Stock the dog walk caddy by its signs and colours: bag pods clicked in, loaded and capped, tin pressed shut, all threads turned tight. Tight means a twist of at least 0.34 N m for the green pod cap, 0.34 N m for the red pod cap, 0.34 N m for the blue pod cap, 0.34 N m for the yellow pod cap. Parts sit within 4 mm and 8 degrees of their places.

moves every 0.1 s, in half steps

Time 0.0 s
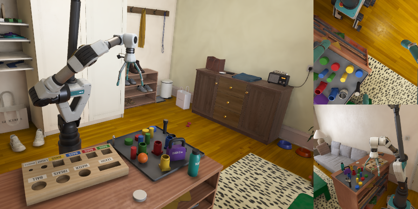C521 R456613633500600500569500572175t500404700i583548700m417548700e405560559

R498498501
R498496501
R497488503e498494501
R495478503e495484503
R495466505499500498500e493472504
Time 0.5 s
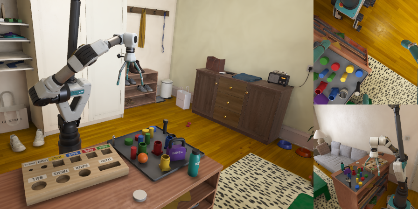C521 R456612633500600500569500572175t500404700i583548700m417548700e405559559

R495456505e492464506
R495446503e492460508
R498438501e493460511
R498440501e493460511
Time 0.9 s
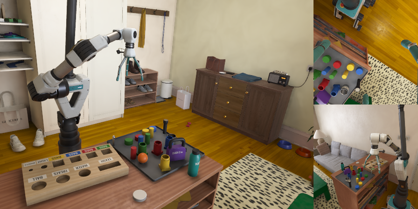C521 R456604633501600500569500572175t500404700i583548700m417548700e403552561

R498442501e494460509
R498446501e494458509
R498446501e492456508
R498448500e492456508
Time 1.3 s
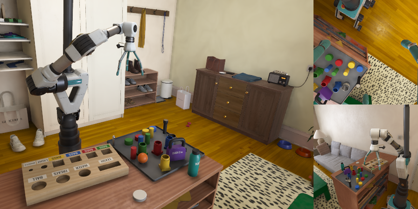C521 R456595633501600500569500572175t500404700i583548700m417548700e402545563

R498452501e494460507
R500452500e495460505
R500452500e495458505
R500446502e494456507
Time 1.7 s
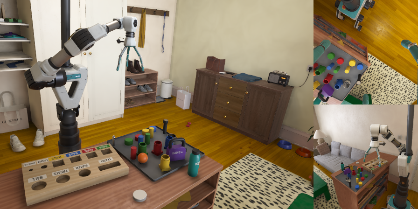C521 R456587633501600500569500572175t500404700i583548700m417548700e401538564

R498446501e494454507
R498446501e494454507
R498448500e495454505
R500448500e495454505
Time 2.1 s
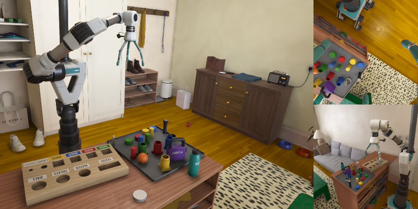C521 R456578633501600500569500572175t500404700i583548700m417548700e399531565

R500448500e495454505
R500448500e497454505
R498450500e497454503
R498450500e497452503
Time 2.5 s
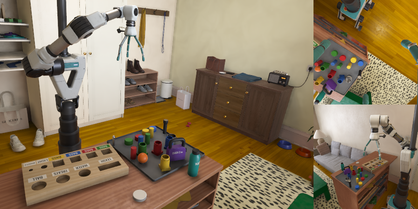C521 R456570633501600500569500572175t500404700i583548700m417548700e399523566

R498446500e497452503
R498448500e497452503
R500446500e497452503
R500448500500500500500e497452503
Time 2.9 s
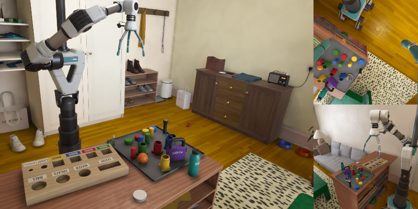C521 R456562633501600500569500572175t500404700i583548700m417548700e398515567

R500448502e499452504
R498448501e500450502
R498446501e500448502
R498444500e498446501
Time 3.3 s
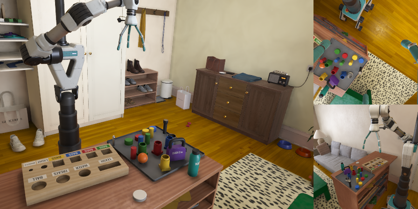C521 R456555633500600500569500572175t500404700i583548700m417548700e398507567

R498446500e498448500
R498450500e500450498
R498458501e501452496
R498468501e503462497
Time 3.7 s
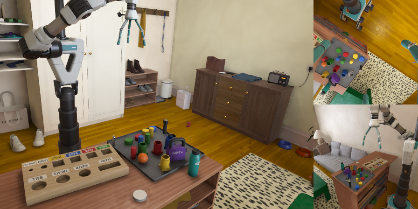C521 R456546633501600500569500572175t500404700i583548700m417548700e397499567

R498478501e503474497
R498488501501500502500e502488499
Re500496500
hold
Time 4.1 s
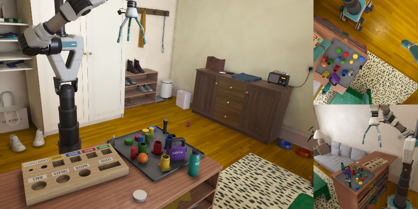C521 R456543633500600500569500572175t500404700i583548700m417548700e398496567

hold
R498496501
hold
hold
B502505501
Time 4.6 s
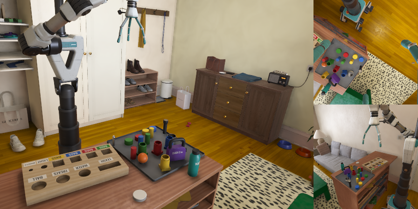C521 R456543633499600501569500572175t500404700i583548700m417548700e397496567

R498498501 B505515504
B510528506
R511504513498500500500 B513539509
B517549511
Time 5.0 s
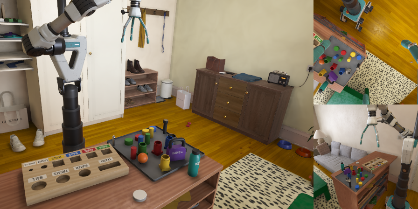C521 R464543637500600501568499573175t500404700i583548700m417548700e408496574

B519556512
B521560513
B521561514
B521560515
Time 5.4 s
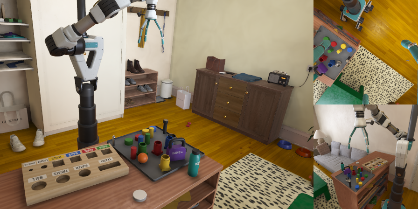C521 R489544657500600500565500576175t500404700i583548700m417548700e434496589

B520558514
B519553513
B516547511
B513538509
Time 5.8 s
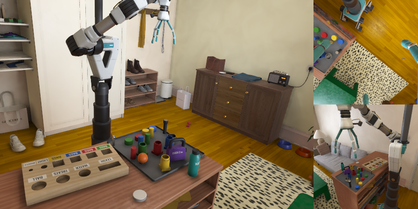C521 R507543671500600500563500578175t500404700i583548700m417548700e456495601

B510528506
B506516504
hold
hold
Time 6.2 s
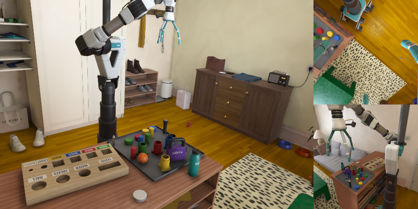C521 R517544680500600500561500579175t500404700i583548700m417548700e463495604

R489494493
hold
hold
hold
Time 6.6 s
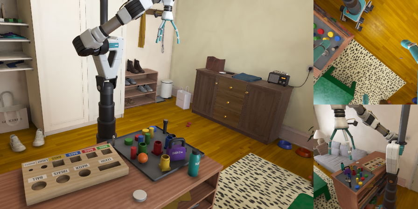C521 R515543677500600500561499579175t500404700i583548700m417548700e463495606

hold
hold
hold
hold
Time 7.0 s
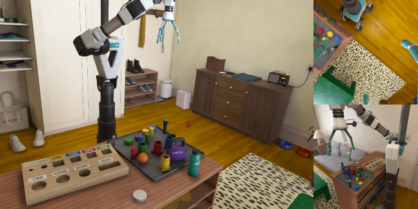C521 R516543679500600500561500579175t500404700i583548700m417548700e464495607

hold
hold
hold
R496504491500498500500t500502500i499499500m501499500e496496489
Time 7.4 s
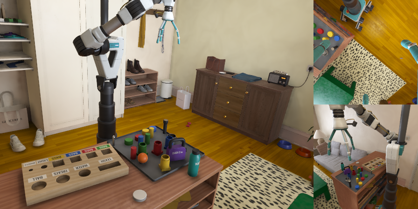C521 R515543679500600500561500579175t500404700i583548700m417548700e464495607

R493510478500496500500t500507500i494497500m506497500e492492473
R491524453500490500500t500512500i490494500m510494500e486488445
R488536427500486500500t500511500i490495500m510495500e489498417
R484550402500480500500t500511500i491495500m509495500e491512389
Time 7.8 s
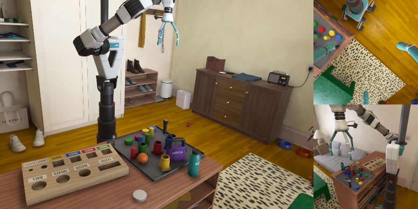C521 R515546673500600500558500582155t500416700i573542700m427542700e462494600

R482560383500478500500t500511500i491495500m509495500e491528371
R479566372500474500500t500511500i491494500m509494500e487538361
R478570367500474500500t500511500i491494500m509494500e481546362
R478570367500474500500t500511500i491494500m509494500e476552365
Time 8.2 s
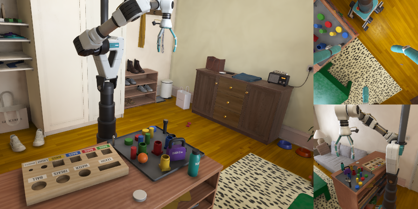C521 R512555656500600500548500588130t500429700i562536700m438536700e460499578

R478572367500474502500t500511500i490495500m510495500e471556372
R480570368498474501500t500511500i490495500m510495500
R480572368498472501500t500511500i490495500m510495500
R481570370498472500500t500511500i490494500m510494500
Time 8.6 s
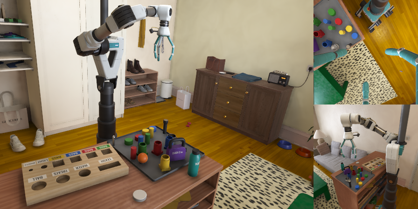C521 R509568631500600500533500595097t500447700i548528700m452528700e455508558

R481570370500474500500t500512500i490494500m510494500
R481570370500474500500t500505500i490494500m510494500e441568400
R481572370498474501500t500505500i496497500m504497500e436566407
R481572370498474501500t500502500e432566414
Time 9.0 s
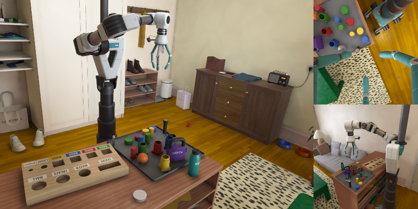C521 R506580609500600501518499598072t500457700i536521700m464521700e445519541

R481572370498474500500t500510498i491495498m509495498e428568420
R481570370498474500500t500501500i498499500m502499500e423566424
R481570370498472500500
R481570370498472500500
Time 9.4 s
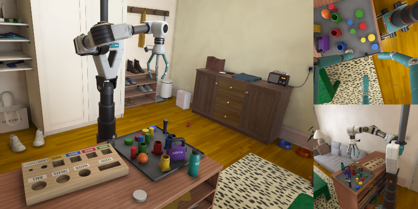C521 R503592587500600500503500600065t500461700i534519700m466519700e433530528

R481570370498474501500t500499500
R481572370498474501500
R481570370498474500500
R481570370500474500500e424548466
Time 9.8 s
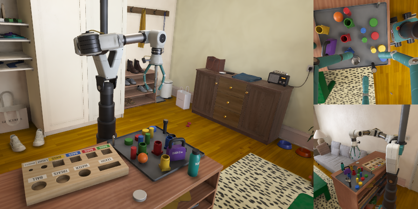C521 R500604565500600500488500599067t500460700i535520700m466520700e421540520

R481570370498474500500
R482570368498474500500
R481572370498472500500
R483576373498474500500
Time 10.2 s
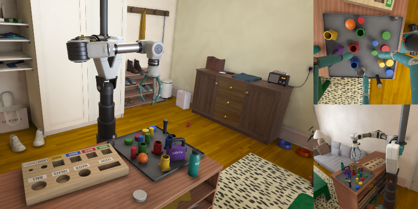C521 R497615544500600501473499596067t500460700i535520700m465520700e410548516

R481584379498474500500
R483594387498476500500
R485604398498478500500
R488616413498482500500
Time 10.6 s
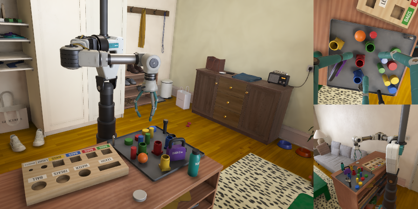C521 R494630524500600501460499592067t500460700i535520700m465520700e403555514

R488628427498486500500
R490638444498488500500
R493640461
R495634478
